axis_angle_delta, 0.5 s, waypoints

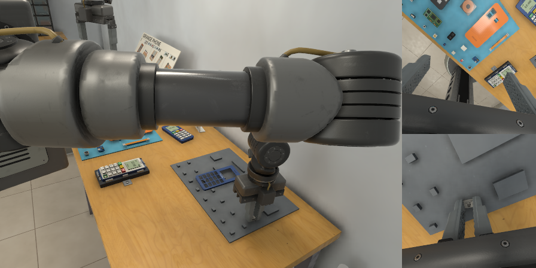R 483 -341 869, -1 0 -100, 92 -39 -1, 13. L 381 264 1173, 0 0 -100, 39 -92 0, 110. Base. Camera 48 -606 1384, 58 64 -51, 76 -65 5

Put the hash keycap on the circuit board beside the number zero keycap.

right position: -0.8 1.1 3.2; rotation: 0.00 -0.01 1.00 4.1; gripper: 1.0
left position: 0.0 0.0 0.0
base: 0.0 0.0 0.0
